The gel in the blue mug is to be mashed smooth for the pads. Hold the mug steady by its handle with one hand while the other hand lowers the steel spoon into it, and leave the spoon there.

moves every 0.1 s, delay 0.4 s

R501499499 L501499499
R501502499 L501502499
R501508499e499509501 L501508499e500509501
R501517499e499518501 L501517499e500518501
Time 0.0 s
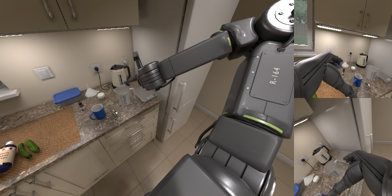C540 R479559354424550540558527577081t513490603i518589604m503590605r489590602l476588586e568506316 L383563287553558562560526425081t513510603i518411604m503411605r489410602l476412586e389594186

R501525499e499525501 L501525499e500525500
R501530500e498527502 L501530499e501528499
R501530499e498527502 L501530499e501528499
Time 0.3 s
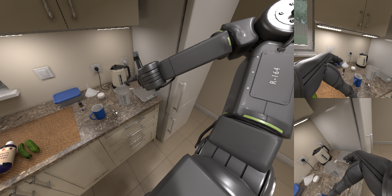C540 R479559354424550540558527577081t513490603i518589604m503590605r489590602l476588586e568506316 L383563287553558562560526425081t513510603i518411604m503411605r489410602l476412586e389594186

R501528499e498526501 L501527499e501527501
R501525499e499525500 L501524499e500526501
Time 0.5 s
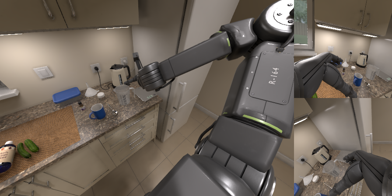C540 R479559354424550540558527576081t513490603i518589604m503590605r489590602l476588586e568506316 L383564287553558562560526425081t513510603i518411604m503411605r489410602l476412586e389594186

R501524499e499525500 L501524499e500525501
R501523499e500525500 L501523499e499524501
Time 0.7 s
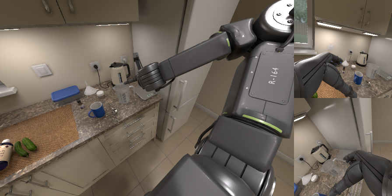C540 R479560354424550540558527576081t513490603i518589604m503590605r489590602l476588586e568506316 L383564287553558562560526425081t513510603i518411604m503411605r489410602l476412586e389594186

R501518499e501524498 L501518499e497522503
R501510499 L501510499
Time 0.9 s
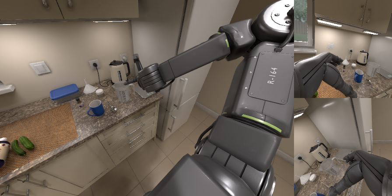C540 R479560354424550540558527577081t513490603i518589604m503590605r489590602l476588586e568506317 L384565287553558562560526425081t513510603i518411604m503411605r489410602l476412586e389595185

hold
hold
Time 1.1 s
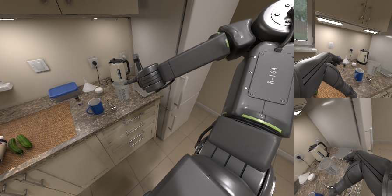C540 R479560354424550540558527577081t513490603i518589604m503590605r489590602l476588586e568506317 L384565287553558562560526425081t513510603i518411604m503411605r489410602l476412586e389595186

L501500499
hold
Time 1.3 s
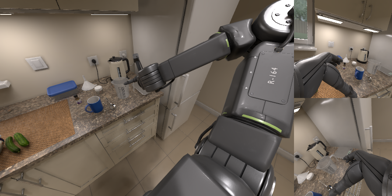C540 R479560354424550540558527576081t513490603i518589604m503590605r489590602l476588586e568506316 L384564287553558562560526425081t513510603i518411604m503411605r489410602l476412586e389594186

hold
Lm500501500
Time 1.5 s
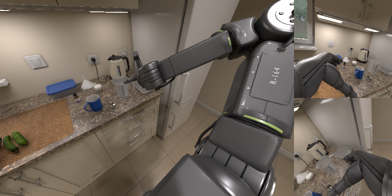C540 R479559354424550540558527577081t513490603i518589604m503590605r489590602l476588586e568506316 L384563286553558562560526425081t513510603i518411604m503411605r489410602l476412586e389594186

Li498500500m500513500r500507501l500501501
R501500499 Li497500500m500540488r500532497l501517506
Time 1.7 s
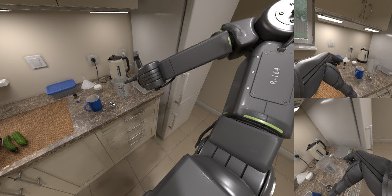C540 R479559354424550540558527576081t513490603i518589604m503590605r489590602l476588586e568506316 L383563287553558562560526425081t513510603i518411604m503411605r489410602l476412586e389594186

Li496500500m501546471r501553476l505544499
Li497500500m502535461r502546460l506552476
Lm502515469r501523459l504535460
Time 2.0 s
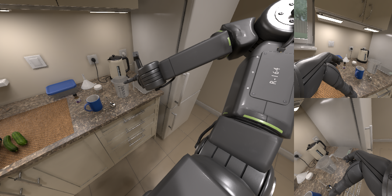C540 R479559354424550540558527576081t513490603i518589604m503590605r489590602l476588586e568506316 L383563287553558562560526425081t513510603i518411604m503411605r489410602l476412586e389594186

Lr501504476l501511467
Lr500500493l500501487
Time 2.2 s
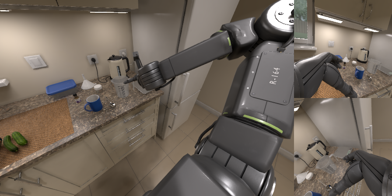C540 R479559354424550540558527576081t513490603i518589604m503590605r489590602l476588586e568506316 L383563287553558562560526425073t513510603i515411604m503439600r490432602l477423590e389594186

Lr500500498l500499496
Rm500499500 Lr500500498
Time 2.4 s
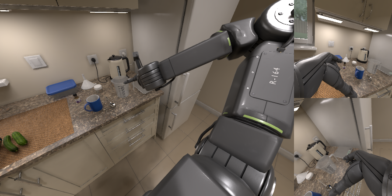C540 R479559354424550540558527576081t513490603i518589604m503590605r489590602l476588586e568506316 L383563287553558562560526425062t513510603i513411604m505461572r491466572l482464575e389594186

Ri498500500m500487500r500493501l500499501 Ll500499498
Ri497500500m500460488r500468497l501483506
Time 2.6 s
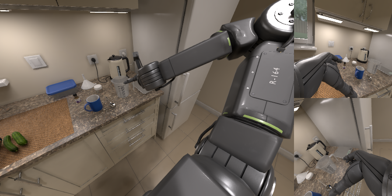C540 R479559354424550540558527576081t513490603i518589604m503590605r489590602l476588586e568506316 L383563287553558562560526425061t513511603i513411604m505463563r491466558l482468553e389594186

Ri496500500m501454471r501447475l505456499
Ri497500500m502465461r502455458l506448476
Rm502485469r501478462l504465460
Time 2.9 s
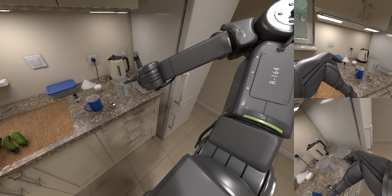C540 R479559354424550540558527576081t513490603i518589604m503589605r489590602l476588586e568506316 L383563287553558562560526425061t513511603i513411604m505464562r491467556l482467551e389594186

Rl501489469
Rl500501486
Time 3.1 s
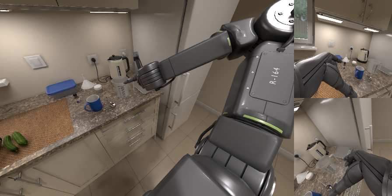C540 R479559354424550540558527576073t513490603i515589604m503561600r490568602l477577590e568506316 L383563287553558562560526425061t513511603i513411604m505464562r491467556l482467551e389594186

Rr500500498l500500495
R502500500498501503500t500505501i500496501r500500496l500500497 L502500501500500502500t500495501i500505501
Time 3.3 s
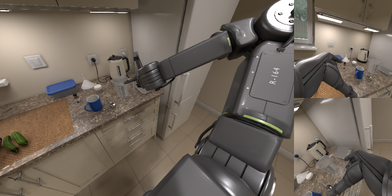C540 R479559354424550540558527576062t513490603i513589604m505539572r491534571l482536575e568506316 L383563287553558562560526425061t513511603i513411604m505464562r491467556l482467551e389594186

R505502500495501507500 L503501503500501505500t500489501i500510501
R508505501491503514500t500505501i500495501 L506501507500501509500t500488501i500512501
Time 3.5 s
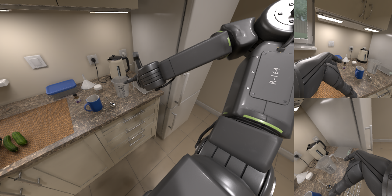C540 R479559354424550540558527576061t513489603i513589604m505537563r491534560l482532554e568506316 L383563287553558562560526425061t513511603i513411604m505464562r491467556l482467551e389594186

R512509502486504521500t500506500i500493500 L509502511500502514500t500487500i500513500
R515512502481506527500t500506500l501500500 L512503515501503518500t500488500i500513500
